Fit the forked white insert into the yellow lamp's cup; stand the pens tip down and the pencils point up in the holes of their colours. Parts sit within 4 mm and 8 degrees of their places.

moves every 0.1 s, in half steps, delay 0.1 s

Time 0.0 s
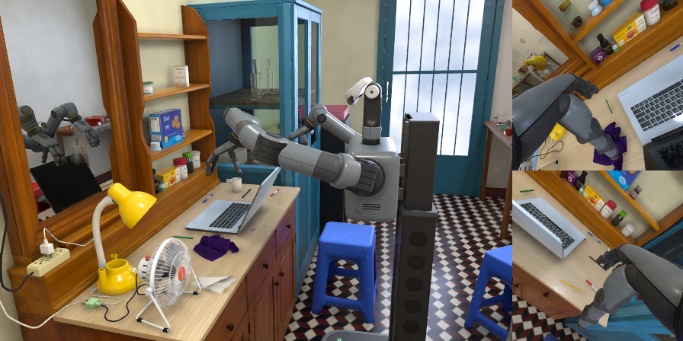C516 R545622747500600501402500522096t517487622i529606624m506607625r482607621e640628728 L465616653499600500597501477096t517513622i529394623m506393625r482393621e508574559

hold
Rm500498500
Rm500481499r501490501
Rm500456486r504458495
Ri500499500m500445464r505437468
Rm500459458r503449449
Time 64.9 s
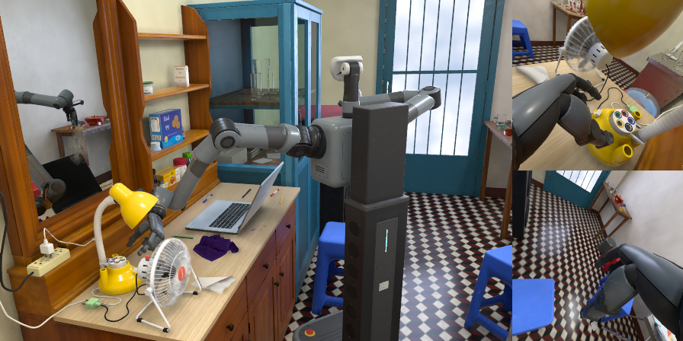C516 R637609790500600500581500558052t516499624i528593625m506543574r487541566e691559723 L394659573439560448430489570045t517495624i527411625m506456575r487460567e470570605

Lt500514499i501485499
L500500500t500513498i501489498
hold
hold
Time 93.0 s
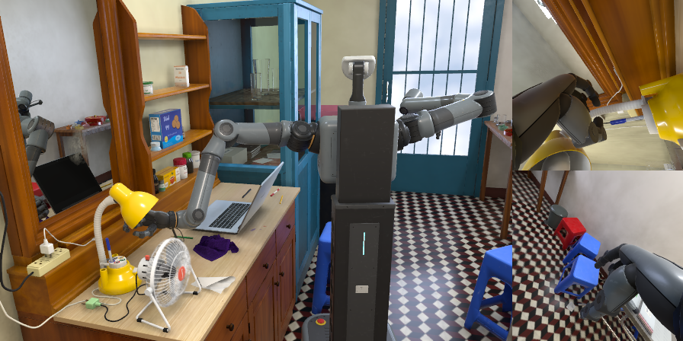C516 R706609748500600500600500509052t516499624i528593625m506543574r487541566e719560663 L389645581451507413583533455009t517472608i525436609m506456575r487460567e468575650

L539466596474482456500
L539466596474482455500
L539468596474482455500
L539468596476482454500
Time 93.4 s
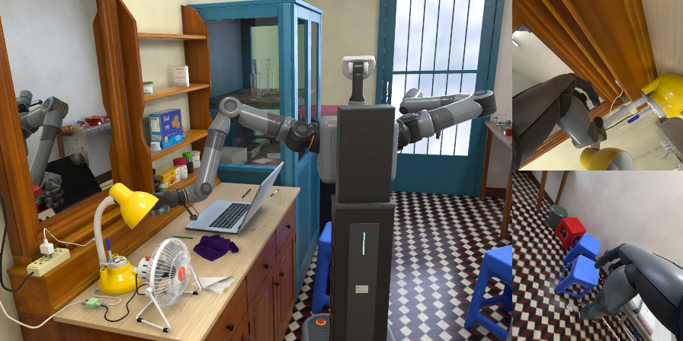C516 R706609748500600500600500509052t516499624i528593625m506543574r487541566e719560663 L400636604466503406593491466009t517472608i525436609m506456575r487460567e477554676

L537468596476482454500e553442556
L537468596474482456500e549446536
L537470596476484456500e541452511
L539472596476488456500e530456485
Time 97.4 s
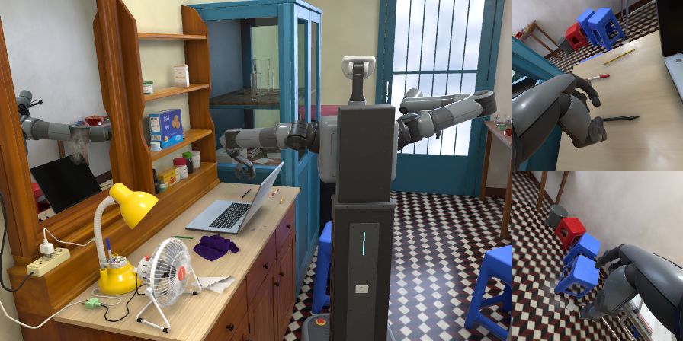C516 R706609748500600500600500509052t516499624i528593625m506543574r487541566e719559663 L479665778487599495402486487009t517472608i525436609m506456575r487460567e475594697

L525518558506516478500
L511508524502508491500
L502500502
hold
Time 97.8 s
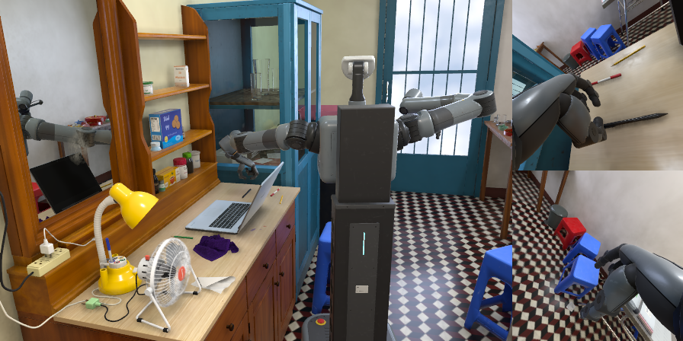C516 R706609748500600500600500509052t516499624i528593625m506543574r487541566e719559663 L484668789500600499400500498009t517472608i525436609m506456575r487460567e485601711

hold
hold
hold
L498500502
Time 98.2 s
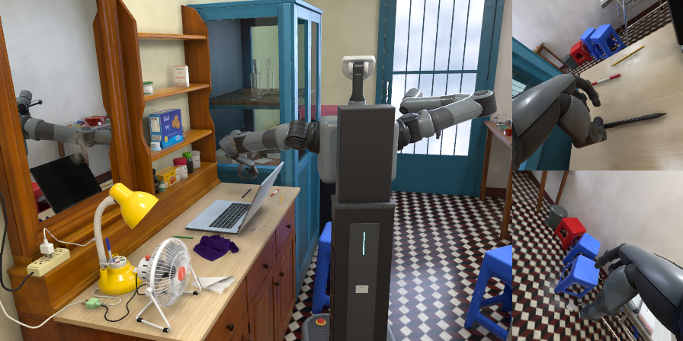C516 R706609748500600500600500509052t516499624i528593625m506543574r487541566e719559663 L484668788500600500400500498009t517472608i525436609m506456575r487460567e485601710

L498500500
L500500500
hold
hold
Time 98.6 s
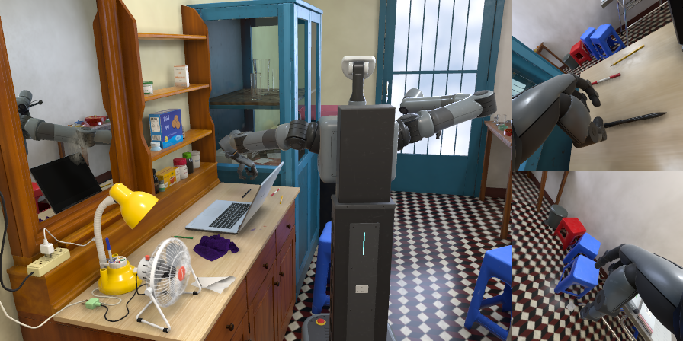C516 R706609748500600500600500509052t516499624i528593625m506543574r487541566e719559663 L484668789500600500400500498009t517472608i525436609m506456575r487460567e485601711

L495524487
L491546475
L489554470
L490552472
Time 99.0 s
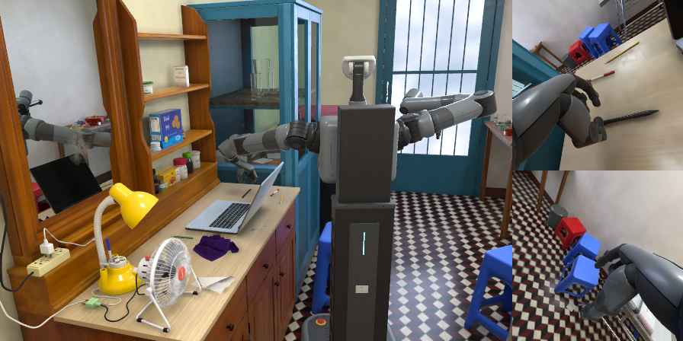C516 R706609748500600500600500509052t516499624i528593625m506543574r487541566e719559663 L483674785500600500400500498009t517472608i525436609m506456575r487460567e484603709

L493546477
L497540484
L498532492
L500524498
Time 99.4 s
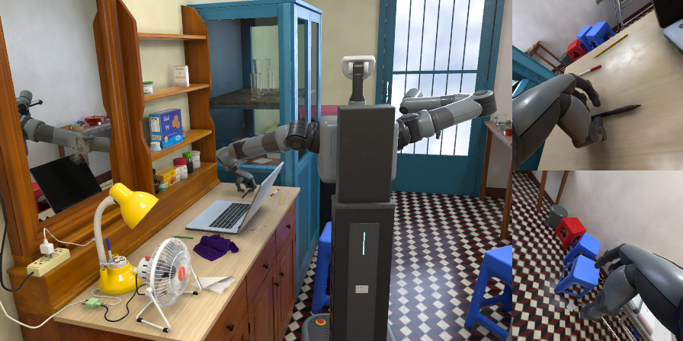C516 R706609748500600500600500509052t516499624i528593625m506543574r487541566e719559663 L481684781500600500400500498009t517472608i525436609m506456575r487460567e484607706

L500512500
hold
L500500500
Lt501500500
hold
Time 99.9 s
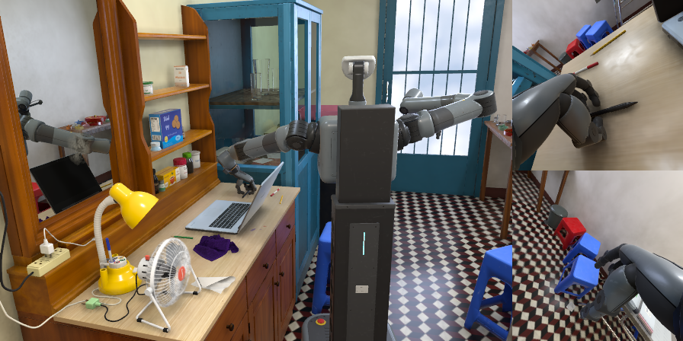C516 R706609748500600500600500509052t516499624i528593625m506543574r487541566e719559663 L481686781500600500400500498009t517472608i525436609m506456575r487460567e485609707

L500504500
L500506500
hold
Li500499500
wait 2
Lt500496500i500504500
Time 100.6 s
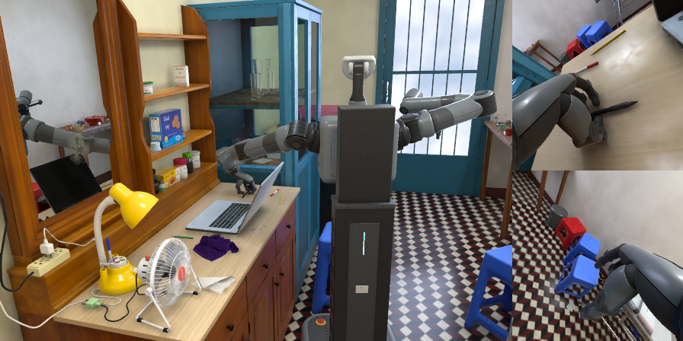C516 R706609748500600500600500509052t516499624i528593625m506543574r487541566e719559663 L481687781500600500400500498009t518471607i526436608m506456575r487460567e486609707

hold
Li500504500
Li500504501
Li500504501
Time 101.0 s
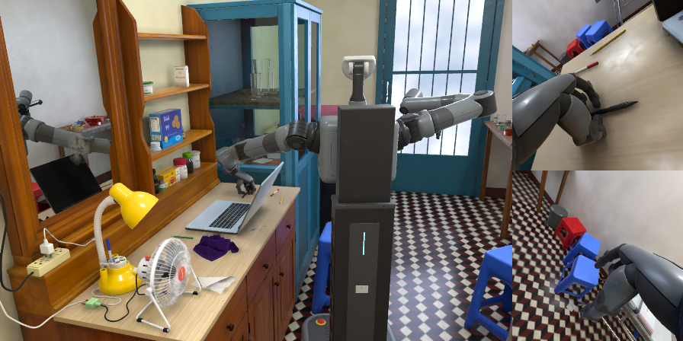C516 R706609748500600500600500509052t516499624i528593625m506543574r487541566e719559663 L481687781500600500400500498003t518468607i525440608m506456575r487460567e486609707

Lt500498501i500504501
Lt499497500i499505500
Lt499496500i499505500
Lt500499500i500503500
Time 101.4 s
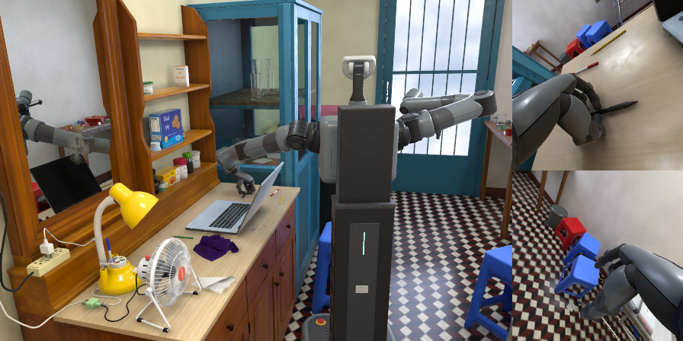C516 R706609748500600500600500509052t516499624i528593625m506543574r487541566e719559663 L481687781500600500400500498000t517466607i525445609m506456575r487460567e486609707

Lt500499499i500501499r500500499
Lt501497498i500503497m500500497r500500497
hold
Lt501496499i500504499m500500497r500500497
Lm500500497r500500497
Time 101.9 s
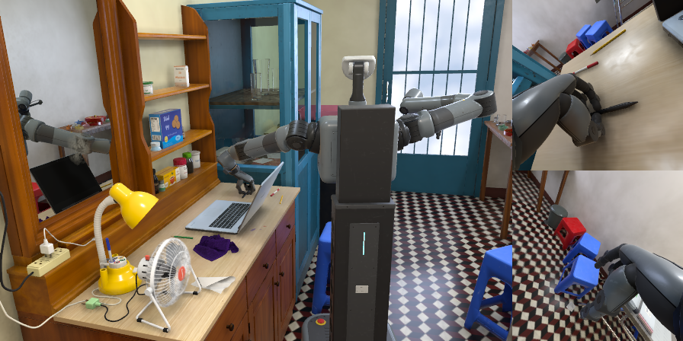C516 R706609748500600500600500509052t516499624i528593625m506543574r487541566e719559663 L481687781500600500400500498000t517465606i525446608m506456572r487460564e486609707

Lm500500497r500500497
hold
Li500503498m500500497r500500497
L500500498
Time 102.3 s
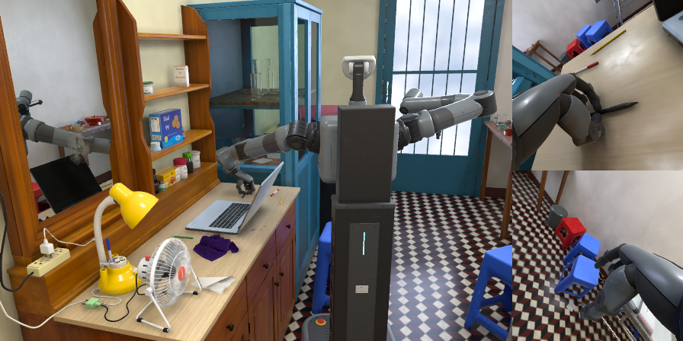C516 R706609748500600500600500509052t516499624i528593625m506543574r487541566e719559663 L481687781500600500400500498000t517465607i525447608m506456569r487460561e486609707

L500492498
L500482500m500500497r500499498
L500472500e488480490
L500460500e483474489
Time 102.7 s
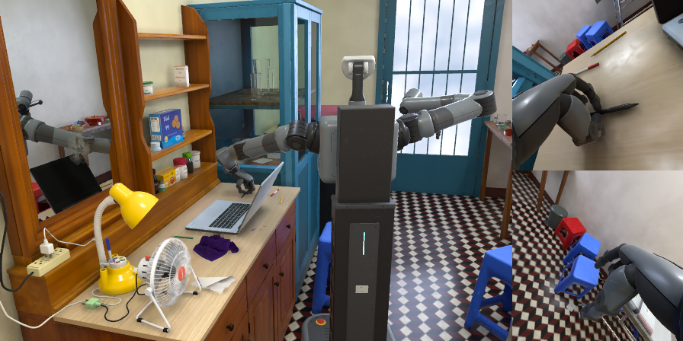C516 R706609748500600500600500509052t516499624i528593625m506543574r487541566e719559663 L481685781500600500400500498000t517465607i525447608m506456566r487459558e484608706

L500446500m500499498r500499499
L500454500
L500478500
L500496500
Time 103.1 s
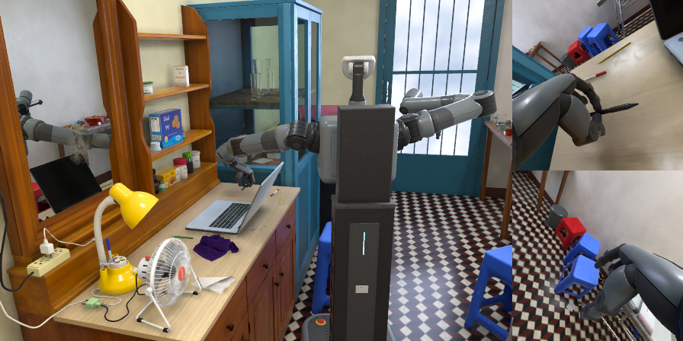C516 R706609748500600500600500509052t516499624i528593625m506543574r487541566e719559663 L481675781499600500400499498000t517465607i525447608m506455563r487458557e481603704

hold
hold
hold
hold
L502498498
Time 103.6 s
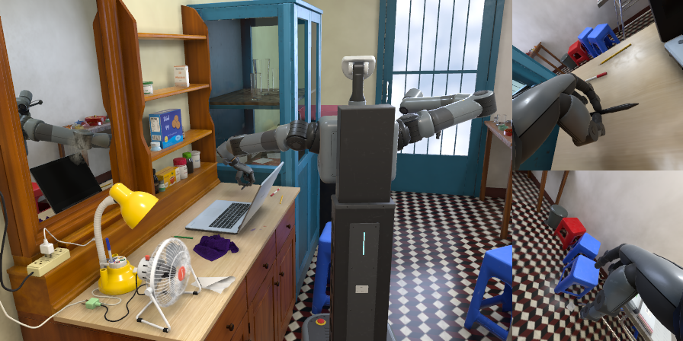C516 R706609748500600500600500509052t516499624i528593625m506543574r487541566e719559663 L481675781500600500400500498000t517465607i525447608m506455563r487458557e481602704

hold
hold
hold
L487496476502478510500
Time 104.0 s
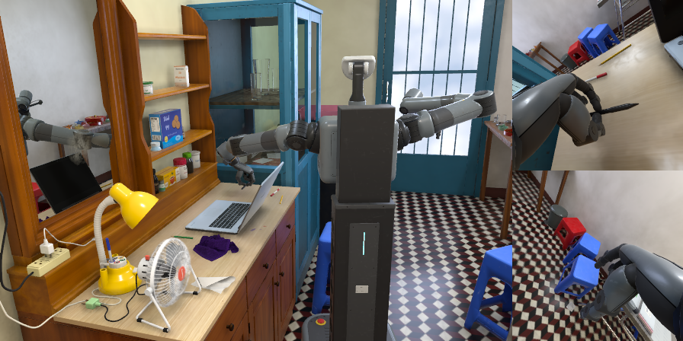C516 R706609748500600500600500509052t516499624i528593625m506543574r487541566e719559663 L481674780500600500400500498000t517465607i525447608m506455563r487458557e480602703

L477490450503458522500
L474486436504450526500
L476488438505450523500
L475492442503450524500
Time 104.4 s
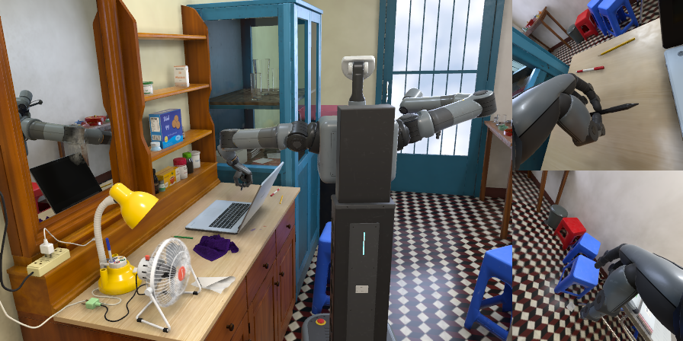C516 R706608748500600500600500509052t516499624i528593625m506543574r487541566e719559663 L476673770484599499407485468000t517465607i525447608m506455563r487458557e471592687

L476492444503450524500
L476492444503452524500
L475492442503452524500
L476490444503450524500
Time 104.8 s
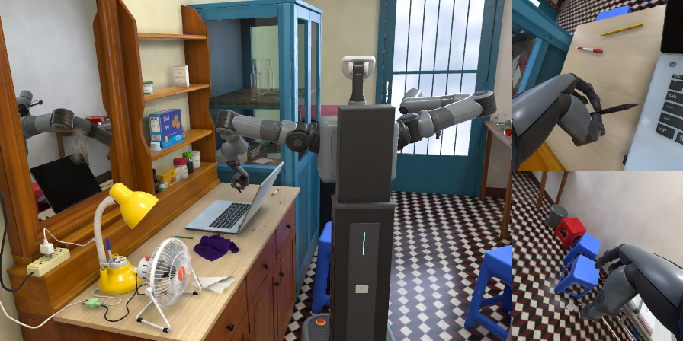C516 R706609748500600500600500509052t516499624i528593625m506543574r487541566e719559663 L470671758467594493429470436000t517465607i525447608m506455563r487458557e469572674

L476492444503450524500
L476494446503450524500
L476492446503450524500
L474492446504452526500
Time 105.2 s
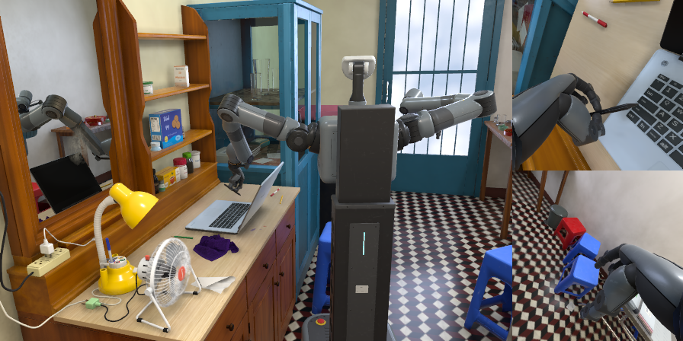C516 R706609748500600500600500509052t516499624i528593625m506543574r487541566e719559663 L464669745455587480464461415000t517465607i525447608m506455563r487458557e473557670

L472492447504450526500
L472492447504450526500
L472492447504450526500
L470492447504450526500
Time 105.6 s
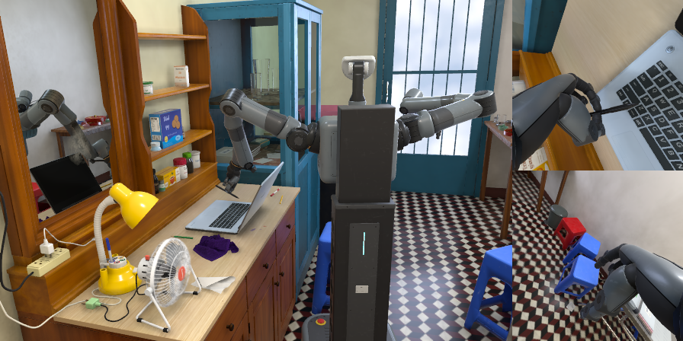C516 R706609748500600500600500509052t516499624i528593625m506543574r487541566e719559663 L457666730449577462511462408000t517465607i525447608m506455563r487458557e476551668

L470492445504450526500
L466492440501456524500
L465490434501464522500
L461488425501474522500
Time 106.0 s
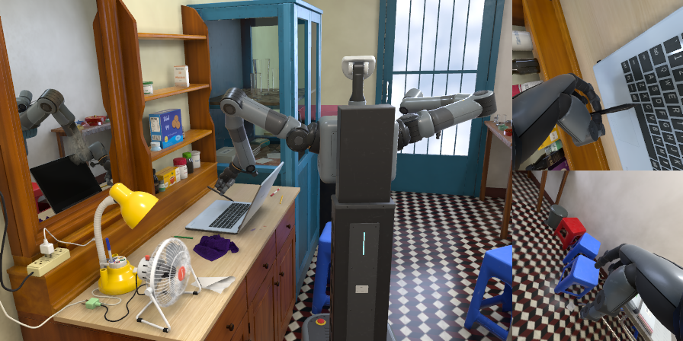C516 R706609748500600500600500509052t516499624i528593625m506543574r487541566e719559663 L449664717451569447547469417000t517465607i525447608m506455563r487458557e477550668

L459488415498484521500e514476491
L456488409498488519500
L455488407498490519500
L453486408496492519500
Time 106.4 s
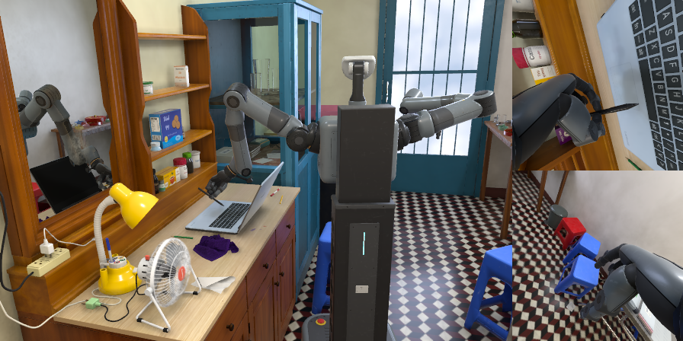C516 R706609748500600500600500509052t516499624i528593625m506543574r487541566e719559663 L440661697447561441559477423000t517465607i525447608m506455563r487458557e481544666

L453486408496492519500
L455486407498492519500
L455488407498492519500
L453486408496492519500
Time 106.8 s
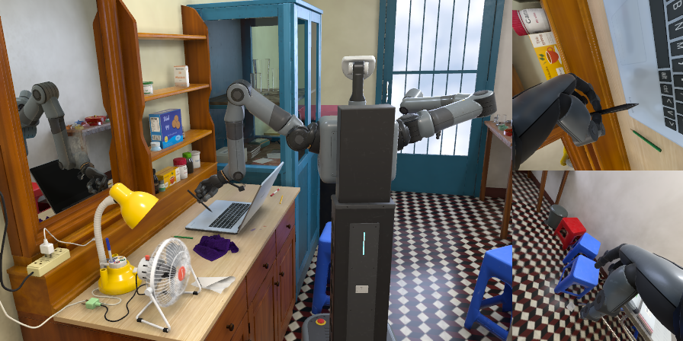C516 R706609748500600500600500509052t516499624i528593625m506543574r487541566e719559663 L431658679442553438565484426000t517465607i525447608m506455563r487458557e483541666

L453486408496492519500
L453488408498492519500
L453488408498492519500
L453486408498490519500
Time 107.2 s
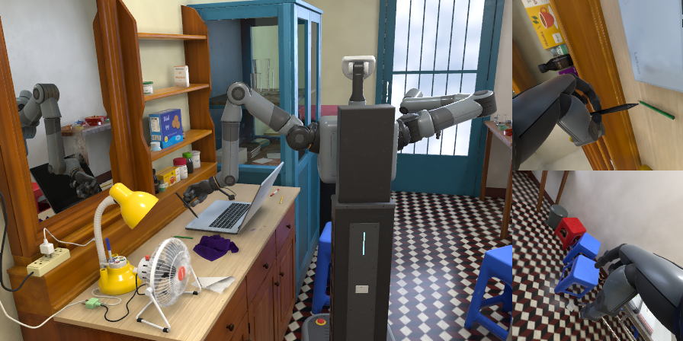C516 R706609748500600500600500509052t516499624i528593625m506543574r487541566e719559663 L420655659439543433571493430000t517465607i525447608m506455563r487458557e482542667

L453486408498490519500
L453486408498492519500
L453486408498492519500
L455488407498492517500
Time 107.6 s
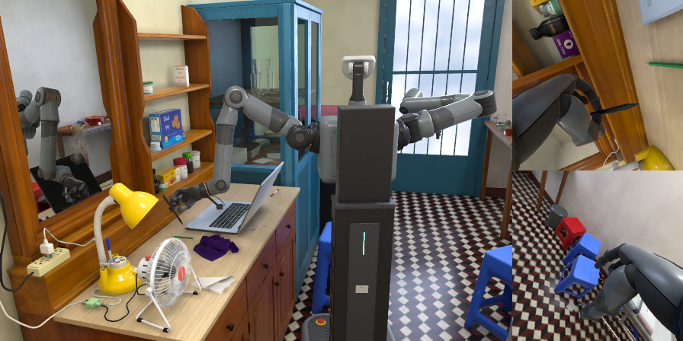C516 R706609748500600500600500509052t516499624i528593625m506543574r487541566e719559663 L409651636438532428577504436000t517465607i525447608m506455563r487458557e477549666

L455486407498492519500
L453486408498492519500
L453486408498492519500
L453486408498492519500
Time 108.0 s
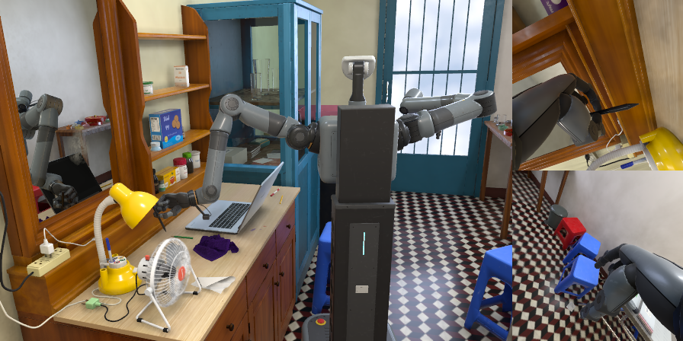C516 R706609748500600500600500509052t516499624i528593625m506543574r487541566e719559663 L400648617439524425579512440000t517465607i525447608m506455563r487458557e474555664

L454488410496492519500
L455486407496492519500
L455486407498492519500
L453486408498492519500
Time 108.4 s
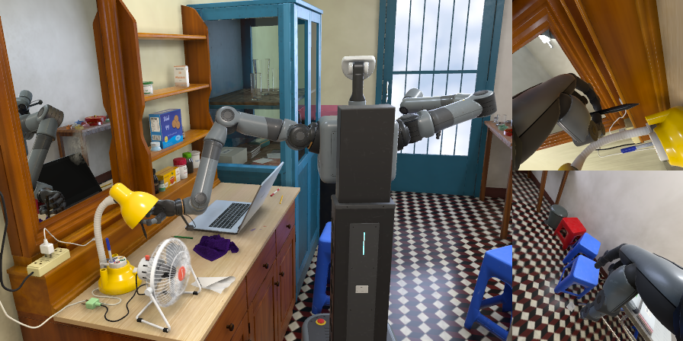C516 R706609748500600500600500509052t516499624i528593625m506543574r487541566e719559663 L389645597440513421580523444000t517465607i525447608m506455563r487458557e469567660

L457488415498492517500
L474494448500494510500
hold
hold
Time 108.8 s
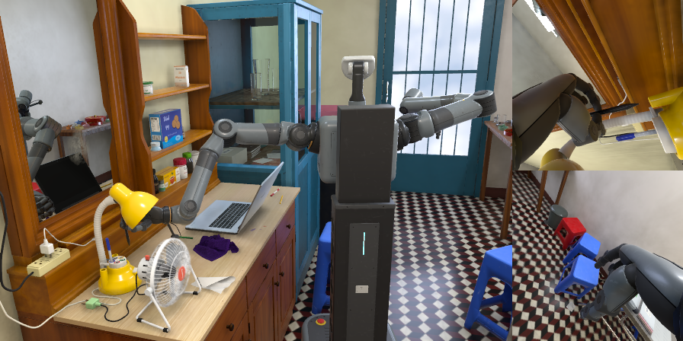C516 R706608748500600500600500509052t516499624i528593625m506543574r487541566e719559663 L382643582443507418580530448000t517465607i525447608m506455563r487458557e467579654

hold
hold
hold
hold
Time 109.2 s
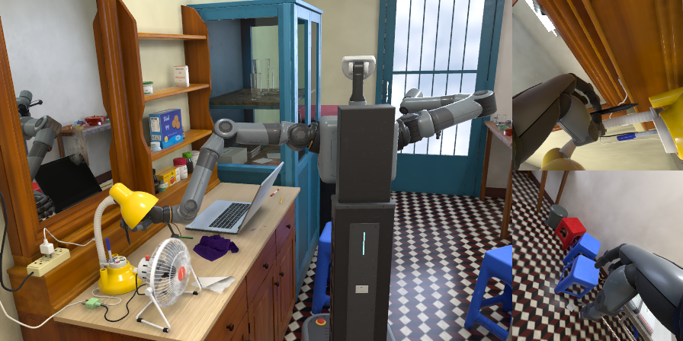C516 R706609748500600500600500509052t516499624i528593625m506543574r487541566e719559663 L382643583443507418580530448000t517465607i525447608m506455563r487458557e467579654

L500500498
hold
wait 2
L479494462500498508500
L462490428499494515500
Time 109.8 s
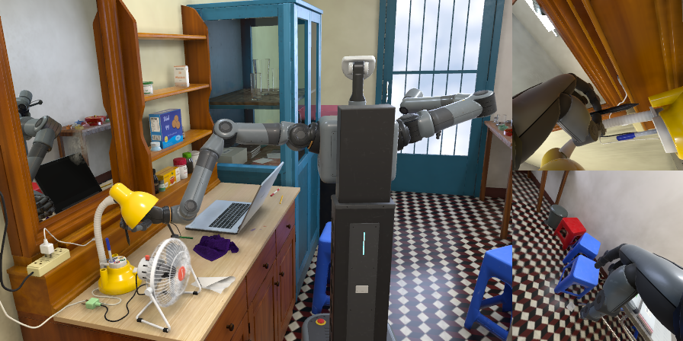C516 R706609748500600500600500509052t516499624i528593625m506543574r487541566e719559663 L382643582443507418580530448000t517465607i525447608m506455563r487458557e467579654

L474494444498496511500
hold
L500498500500500502500
hold
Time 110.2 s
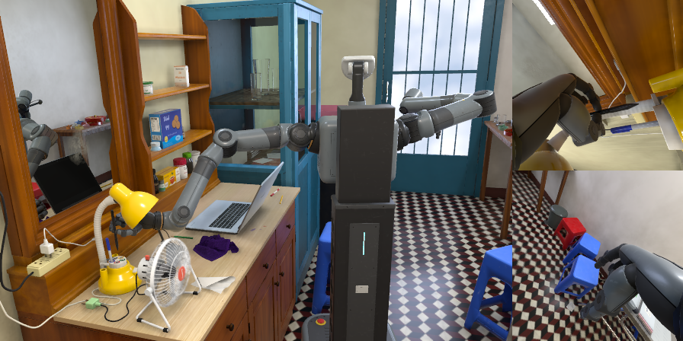C516 R706608747500600500600500509052t516499624i528593625m506543574r487541566e719559663 L377641572445503417579535449000t517465607i525447608m506455563r487458557e468587648

L502500500
L505502487
L509504476502498498500
L500504471
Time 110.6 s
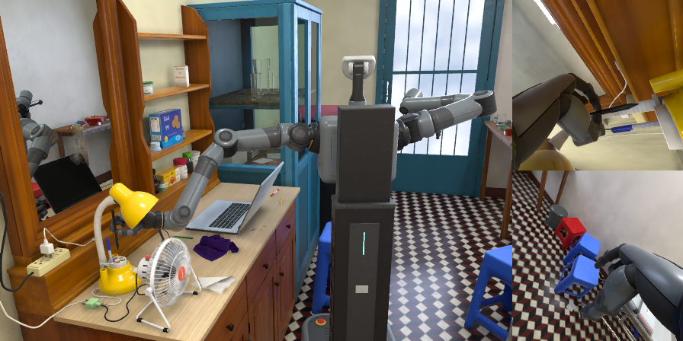C516 R706609748500600500600500509052t516499624i528593625m506543574r487541566e719559663 L378641571445503416579536450000t517465607i525447608m506455563r487458557e468587648

L488502474
L490504484
L497506495
L500510500
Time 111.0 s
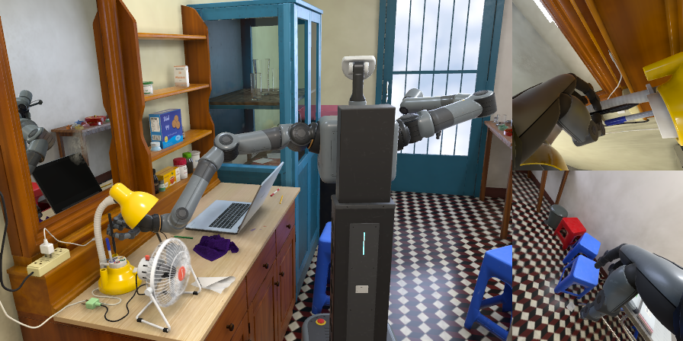C516 R706609748500600500600500509052t516499624i528593625m506543574r487541566e719559663 L377642566446504416579535450000t517465607i525447608m506455563r487458557e468591644

L500512500
L500516500
L500516500
L500516500
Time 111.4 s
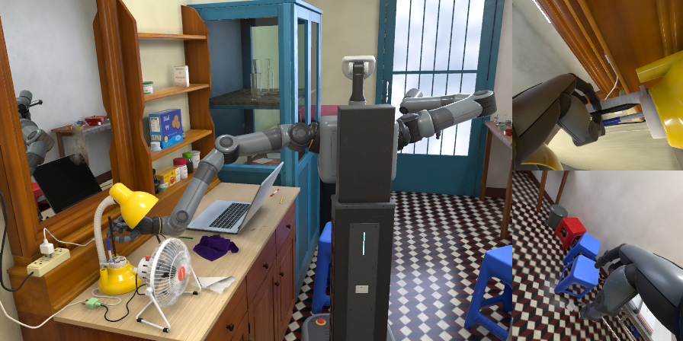C516 R706609748500600500600500509052t516499624i528593625m506543574r487541566e719559663 L377645566446504416579535450000t517465607i525447608m506455563r487458557e469593643

L500514500
L500510500
L500502500
hold
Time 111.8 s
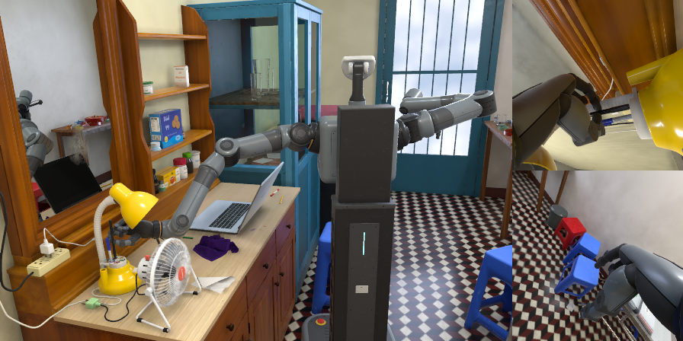C516 R706609748500600500600500509052t516499624i528593625m506543574r487541566e719559663 L376648566446504416579535450000t517465607i525447608m506455563r487458557e469595642

Lt502495498r500499500
hold
hold
hold
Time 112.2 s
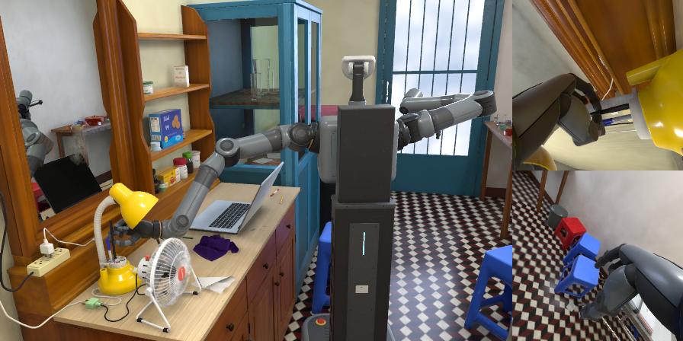C516 R706609748500600500600500509052t516499624i528593625m506543574r487541566e719559663 L376648566446504416579535450000t518465607i525446609m506455563r486457557e469595642

L500498502
hold
hold
hold
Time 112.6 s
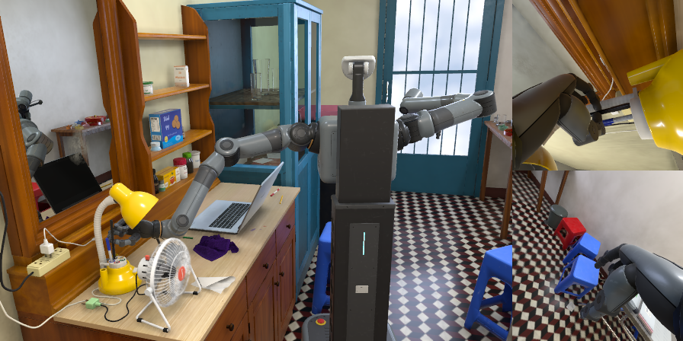C516 R706609748500600500600500509052t516499624i528593625m506543574r487541566e719559663 L376648566446504416579535450000t518465607i525446609m506455563r486457557e469595643

L500504500
L500508500
hold
hold
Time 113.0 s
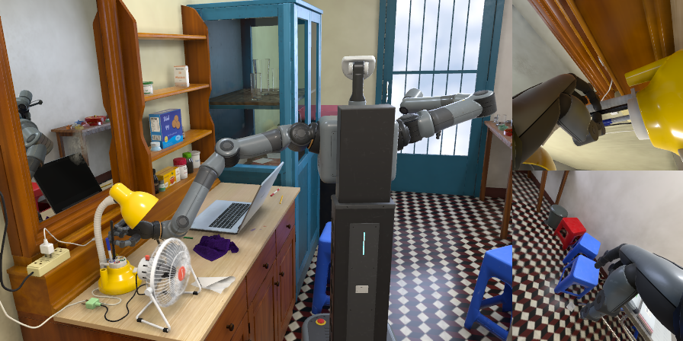C516 R706609748500600500600500509052t516499624i528593625m506543574r487541566e719559663 L376649566446504416579535450000t518465607i525446609m506455563r486457557e469595642

L502502500
hold
hold
hold
L500488500
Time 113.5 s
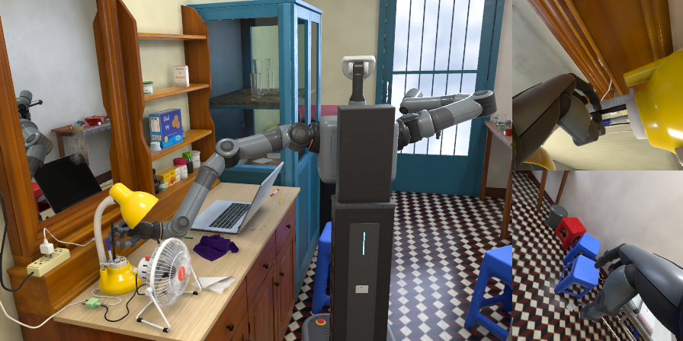C516 R706609748500600500600500509052t516499624i528593625m506543574r487541566e719559663 L377649566446504416579535450000t518465607i525446609m506455563r486457557e469596642

L500478500
L500472500
L500476500
L500486500
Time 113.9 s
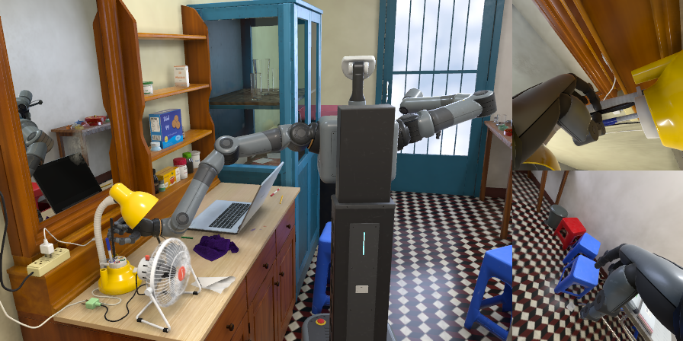C516 R706609748500600500600500509052t516499624i528593625m506543574r487541566e719559663 L377645566446504416579535450000t518465607i525446609m506455563r486457557e469593643

L500496500
hold
hold
L500510498
L500522498
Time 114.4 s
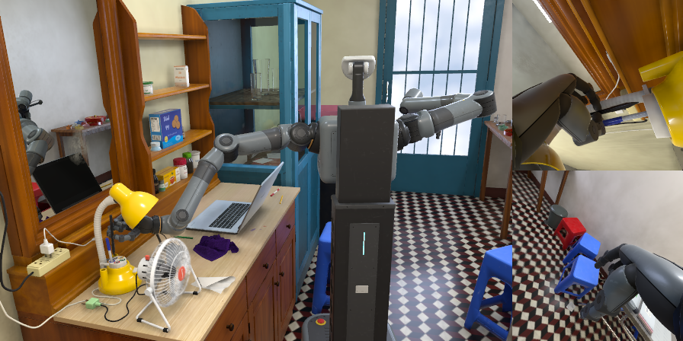C516 R706609748500600500600500509052t516499624i528593625m506543574r487541566e719559663 L377643566446504416579535450000t518465607i525446609m506455563r486457557e469591644

L500528498
L498526498
L500516498t500496499i500505498
hold
